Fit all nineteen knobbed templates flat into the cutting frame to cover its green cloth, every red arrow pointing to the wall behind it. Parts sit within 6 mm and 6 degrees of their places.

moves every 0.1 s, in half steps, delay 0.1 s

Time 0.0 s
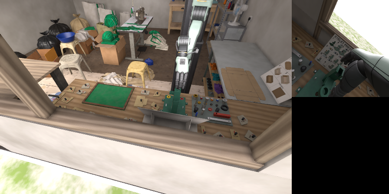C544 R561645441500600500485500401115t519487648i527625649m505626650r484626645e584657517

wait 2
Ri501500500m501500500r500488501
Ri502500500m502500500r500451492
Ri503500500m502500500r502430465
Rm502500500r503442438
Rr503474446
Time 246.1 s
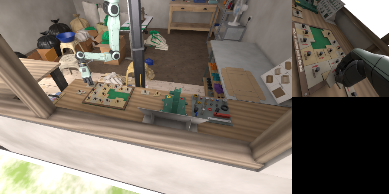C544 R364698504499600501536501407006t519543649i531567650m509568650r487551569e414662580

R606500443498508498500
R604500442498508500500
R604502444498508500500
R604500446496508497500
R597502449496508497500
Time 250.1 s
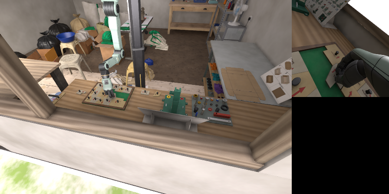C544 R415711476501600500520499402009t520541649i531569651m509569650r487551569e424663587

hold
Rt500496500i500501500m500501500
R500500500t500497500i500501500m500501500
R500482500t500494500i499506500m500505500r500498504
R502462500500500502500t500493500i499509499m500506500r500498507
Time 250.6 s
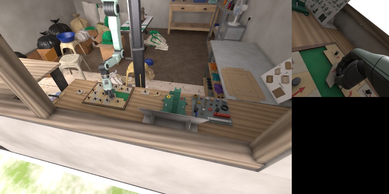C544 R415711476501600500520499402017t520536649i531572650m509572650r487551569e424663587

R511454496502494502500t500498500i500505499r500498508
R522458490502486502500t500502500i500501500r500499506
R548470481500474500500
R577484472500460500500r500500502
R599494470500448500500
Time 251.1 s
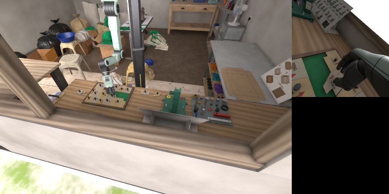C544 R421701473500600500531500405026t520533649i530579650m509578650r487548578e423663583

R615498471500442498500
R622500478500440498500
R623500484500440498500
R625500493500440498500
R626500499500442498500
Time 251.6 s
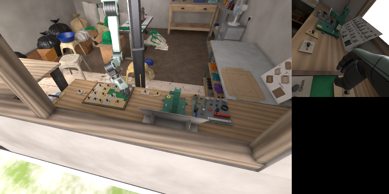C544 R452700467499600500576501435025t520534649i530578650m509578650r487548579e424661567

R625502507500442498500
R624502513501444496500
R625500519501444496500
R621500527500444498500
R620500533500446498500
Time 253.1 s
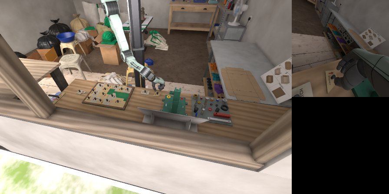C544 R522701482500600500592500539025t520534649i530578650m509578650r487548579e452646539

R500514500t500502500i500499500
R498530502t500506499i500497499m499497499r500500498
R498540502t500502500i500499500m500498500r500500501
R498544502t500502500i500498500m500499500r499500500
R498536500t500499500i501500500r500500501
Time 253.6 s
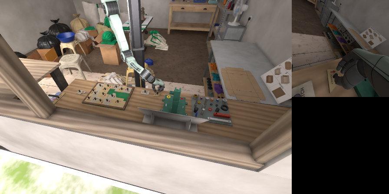C544 R522706482500600500592500539019t520538648i530576650m508576649r487548579e452646539

R500524500
R500512500i500501500
hold
hold
Rt500501500i500498500m500497500
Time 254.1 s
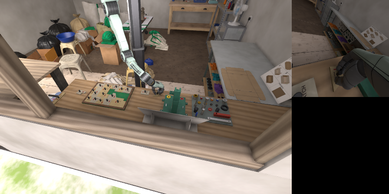C544 R522712482500600500592500539020t520537648i531576650m508576650r487548579e452646539

Rt500503500i500496500m500496500
Ri500495500m500496500
Rt499503500i500495500m500495500
Rt499503500i500495500m500495500
Ri500495500m500495500
Rt500503500i500499500m500495500
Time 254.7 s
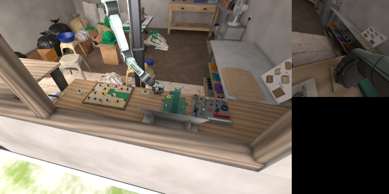C544 R522712482500600500592500539009t519541648i531570650m508569650r487548579e452646539

Rt500501500i500499500m500499500
Rt501505499i499498499m500499499r500500498
Rt501504499r500500496
Rt501505499i499496499m500498499
Rr500500496
Rr500501497
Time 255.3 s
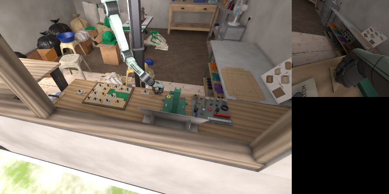C544 R522712482500600500592500539007t519542649i531568650m509567650r487548576e452646539

hold
hold
R500480500r500501498
R500456500t500505499m499498499
R496444497500502500500t500506498
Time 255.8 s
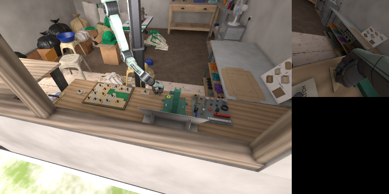C544 R522711482500600500592500539007t519542649i531568650m509567650r487550573e452647539

R489446496500506500500m500497499
R464458487500514500500t501507498i499495498m500497499r500500499
R435474476502524500500r500500498
R409488467502536500500
R389496465502544500500
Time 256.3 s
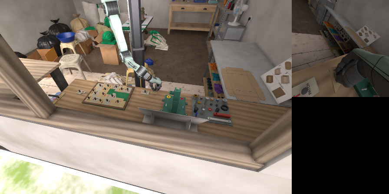C544 R514698479500600499596500529005t519542648i531568650m508566650r487550570e447649542

R379500471500548500500
R376500477500550500500
R375502483500550502500
R374502487500552502500
R374502497500552502500
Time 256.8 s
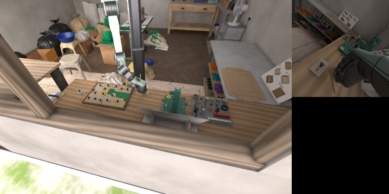C544 R481697471501600500599499483005t519542648i531568650m508566649r487550569e431657554

R373502503500552502500
R374502511500554502500
R379502518502554502500
R392506523502550502500
R408512524499544504500
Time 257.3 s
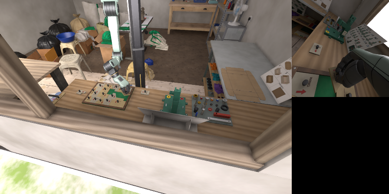C544 R447698473502600500578499437005t519542648i531568650m508566649r487550569e423662571

R436526518499530504500
R463538511502518502500
R485542505502508502500
R496538501
R500522500
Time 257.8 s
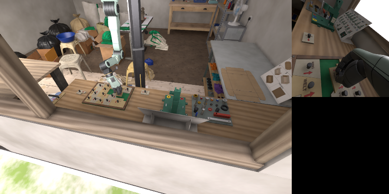C544 R432705477501600500559500420005t519542648i531568650m508566649r487550569e423663582

R500506500
hold
R500500500
R500500500500502500500
R500500500500510498500
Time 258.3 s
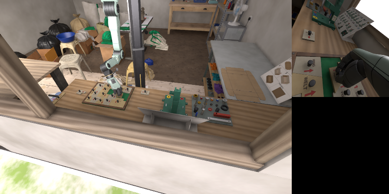C544 R431708477500600500559500420005t519542648i531568650m508566649r487550569e423663582

R500500502501516494500
R500502502
R500504502
R500508500500502500500
R500512500
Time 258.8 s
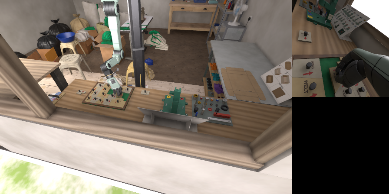C544 R431708478503600501553499415005t519542648i531568650m508566649r487550569e423663584

R498510500
R498506498
R498502498
R496500497
hold
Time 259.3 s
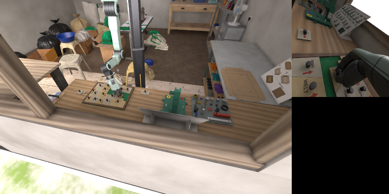C544 R431711477503600501552499415005t519542648i531568650m508566649r487550569e423663584

R500502500
R500504500
hold
hold
Rt502505499i499496499m500499500
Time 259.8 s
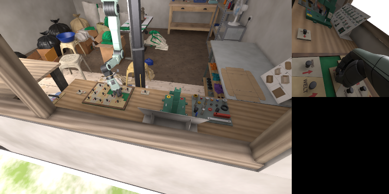C544 R431711477503600501552499415006t519542649i531568650m508566650r487550569e423663584

Rt500502500i500499500
Rt500499500i500501500m500501500
hold
Rt500499500m500501500
Rt500498500i500501500m500502500
Rt500496500i500503500m500504500
Rt500496500i500503500
Rt500496500i500503500m500502500
hold
R500498500t499496500i500502500m500501500
R500478500499500504500t500492500i499507499m500507500r500499505
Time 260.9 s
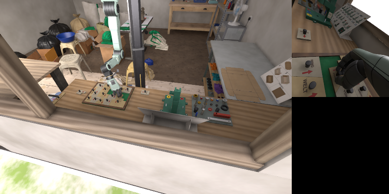C544 R431711477503600501552499415015t519538648i531573650m508570650r487550569e423663584

R498458500499500506500t500494500i500506499m500507500r500499507
R485454503t501499500i500503500m500506500r500499507
R466460508500504502500t501502500r500499505
R435472512500508500500
R406486515500510500500r500500502
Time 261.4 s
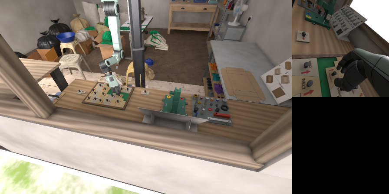C544 R427702478500600500551500414027t519533648i531578650m508578650r487549577e423663584

R387496517500512500500
R378500520502514500500
R374502521502514500500
R374502521502514502500
R374502521502514502500
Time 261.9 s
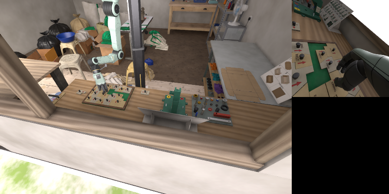C544 R396700483501600499541499409026t519533648i531578650m508578650r487549579e420663581

R374502521502514502500
R374502521502512502500
R374502521502510502500
R374502521502510502500
R376500520502508502500
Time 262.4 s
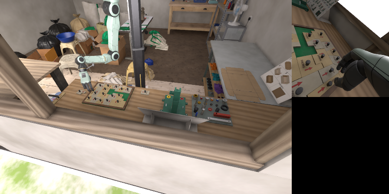C544 R362700489501600500530499405026t519533648i531578650m508578650r487549579e409661574

R389500518500506502500
R407500517500504502500
R430500513502504502500
R454498508
R477500502
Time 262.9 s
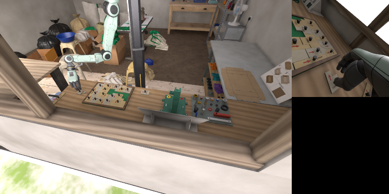C544 R334701494501600500524499403026t519533648i531578650m508578650r487549579e393656568

hold
hold
hold
R500516502t500502500i500498500m500497500
R497532504t500501500i500499500m500499500
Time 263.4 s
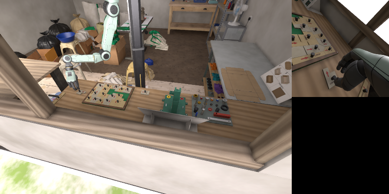C544 R331701494500600500524500403026t519533648i531578650m508578650r487549579e391656567

R497542504t500505499i500497499m500498499r500500498
R500542502t500501500i500499500m500499500r500500501
R502536500r500500501
R500526500t500502500i500499500m500498500r500500499
R500512500t500500501i500499500m500500501r499500500
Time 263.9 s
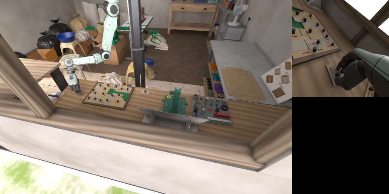C544 R331711495500600500524500403021t520536648i531576650m508576649r487549580e392656568

Rt500501500m500499500
Rt500504499i500497499m500498499r500500497
Rt500500501i500499500m500498500r500500501
Rt500502501i500497501m500496501
Rt500502501m500496501r500500502
Rt500504500i500495500m500495500
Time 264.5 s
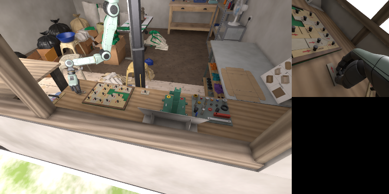C544 R331712495500600500524500403014t520539649i531573650m508572650r486548580e392656568

Rt500505500i500493500m500494500
Rt500505500i500494500m500494500
Rt500501499i500498499m500499499
Rt500505498i499498498m500498498r500500499
Rt500508497i499497498m500498498r500500496
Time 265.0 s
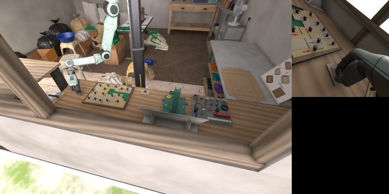C544 R331712495500600500524500403007t520542649i531568650m508567650r486549580e392656568

Rt500507498
Rr500500496
Rr500500497
Rr500500497
R500498500r500501497
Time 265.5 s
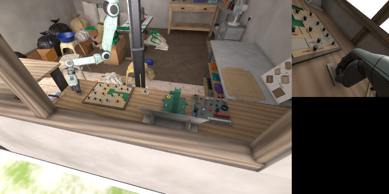C544 R331712495500600500524500403006t520543648i531568650m508567650r486549574e392656568

R500480500
R500458500r500501497
R502446498500502500500
R511446498500504500500
R536458494500514500500
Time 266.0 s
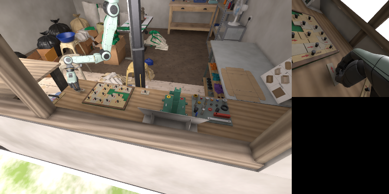C544 R331703495500600500523500403006t520543648i531568650m508567650r486550570e392656568

R561472489500524500500
R591486482500534500500
R610494480500542500500
R614498481500542500500
R609500482498540500500
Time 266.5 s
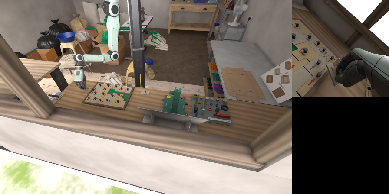C544 R353698491499600501493500400006t520543648i531568650m508567650r486550570e410661575

R601502482498536498500
R593502483498532498500
R586500484498530500500
R584500485500528500500
R582500485498526498500
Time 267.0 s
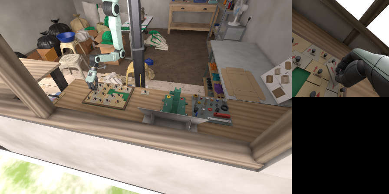C544 R380698486499600500461500408006t520543648i531568650m508567650r486550570e425663589

R582500485498524498500
R580502484500526498500
R580502484500526498500t501506499r500501499
R582500485500526498500
R584500485500526498500
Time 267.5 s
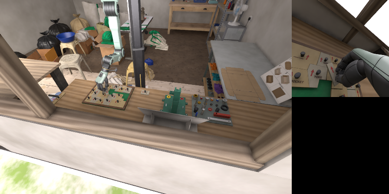C544 R403698482499600500439500420006t520543649i531568650m508567650r486551569e424663592

R585500483500526498500
R588500484500528498500
R597500482500532498500
R606502479500534498500
R603504481502534498500
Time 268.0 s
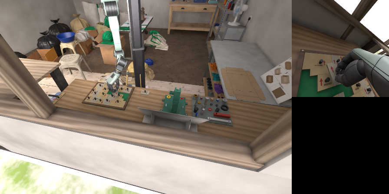C544 R428698477499600499419499441005t520543649i531568650m508567650r486551569e425663581

R593510483502530498500
R565524488502522498500
R538536493501514496500
R515540497501506496500
R504536499
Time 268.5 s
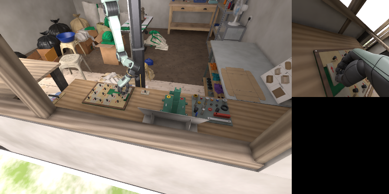C544 R447704474500600499408499460005t520543649i531568650m508567650r486551569e434660566

R500522500
hold
hold
hold
R494498501501498486500
R489500502501498474500
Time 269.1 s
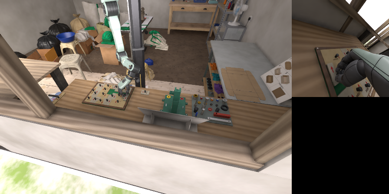C544 R447708474500600500408500460005t520543649i531568650m508567650r486551569e434660567

R491504502501498482500
R496506499
R500506500
R500504500
R496502499
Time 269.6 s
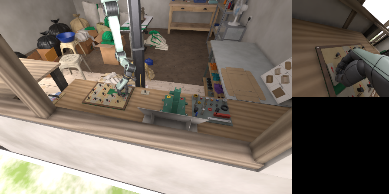C544 R446709474512599501410512459005t520543649i531568650m508567650r486551569e432661569

R494502499
R498502500499500506500
R504502501498500512500
R506504499499500514500
R506506499499500514500
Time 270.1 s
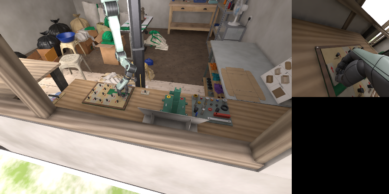C544 R446710474508600500409507458006t520543649i531568650m508567650r486551569e432661569

R506502499500500510500
R504500499
R502502498
R500504498
Ri499497499m500498499r500500501
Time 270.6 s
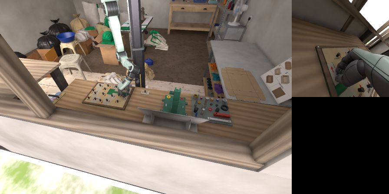C544 R447711474501600500409501459005t520543649i531568650m508567650r486551569e434660567

R500502500t502506498
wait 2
Rt501503499i500498499m500499499
Rt500500501i501500500m500500501
Rt500499500i500501500m500501500
Rm500501500
Rt500499500i499501500m500502500
Rt500498500i500502500m500502500
Rt500496500i500504500m500504500
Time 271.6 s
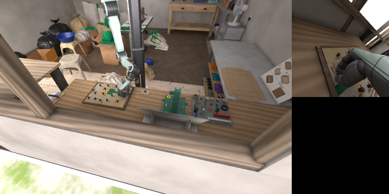C544 R447711474501600500409501458008t520542649i531570650m508569650r486551570e434660567

Rt500495500i500504500m500504500
Rm500504500
Rt501496500m500502500
R500490500t501494500i500505500m500505500r500499503
R500472500500500502500t500492500i500507500m500505500r500498506
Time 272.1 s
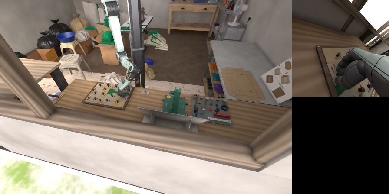C544 R447711474501600500409501458018t520537648i531574650m508574650r486551570e434660567

R494458499t500497500i500504500r500498507
R484456501t499501500m500501500r500499506
R459464501500496500500i500499500
R429478501500492500500r500500502
R404488500500490500500t500501500
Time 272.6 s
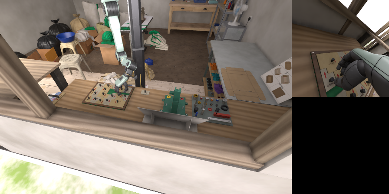C544 R440701474500600500410500456026t519533649i531578650m508578650r486549578e433661568

R388496499500490500500r500500501
R382500500500490502500
R382502500500488502500
R382500500500488502500
R380500502498488502500
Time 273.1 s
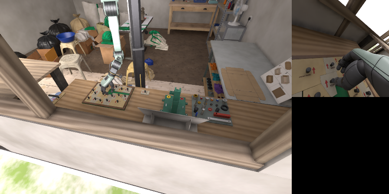C544 R409700474501600501415501447025t519534649i531578650m508578650r486549580e425662576

R380500500498488502500
R380500500500486502500
R380500500499486504500
R380502500497484504500
R380502500498484502500
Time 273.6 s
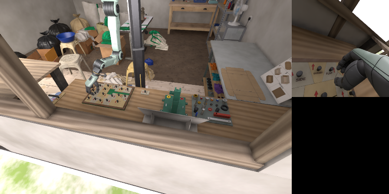C544 R376700474501600501423501436025t519534649i531578650m508578650r486549580e421662577

R380500500498484502500
R380500500500482502500
R378500500500480502500
R378500500500478502500
R380500500498478502500
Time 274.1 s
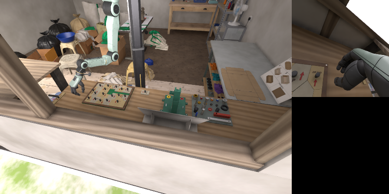C544 R342700474501600501436501423025t519534649i531578650m508578650r486549580e410660568

R380500500498478502500
R380500500500476502500
R384498499500476502500
R391498498498476502500
R398498499498478502500
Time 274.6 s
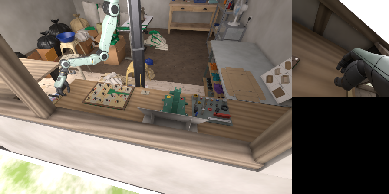C544 R310701474500600500456501410025t519534649i531578650m508578650r486549580e388652557

R413498500500480502500
R427500501500482500500
R443500500500486500500
R460498499500492502500
R480498498498496502500
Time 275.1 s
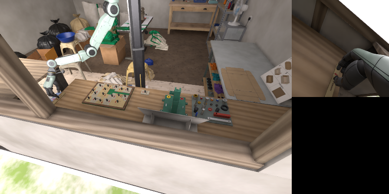C544 R289701474501600501471501404025t519534649i531578650m508578650r486549580e366637550

R494498501
hold
hold
R500516500t500501500i500499500m500498500
R498534502i500499500m500499500
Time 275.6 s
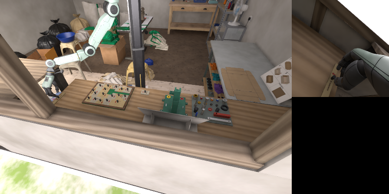C544 R287701474500600500472500404025t519534649i531578650m508578650r486549580e363634550

R498542502t500505499i500498500m500498499r500500498
R498542502t500502500m500499500r500500501
R500536502t500502500m500498500r501500500
R500524500t500499500m500500501r500500501
R500512500t500501500i500499500m500499500
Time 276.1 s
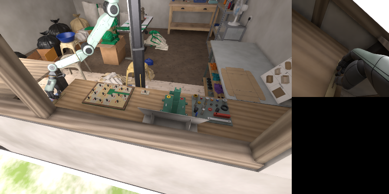C544 R287711474500600500472500404019t519537648i531576650m508575650r487549580e361632549

Rt500499500m500501500
R502500502502500500500
Rt500500501i500499500m500498500
R500500500t500504500i500496500m500495500
Ri500496500
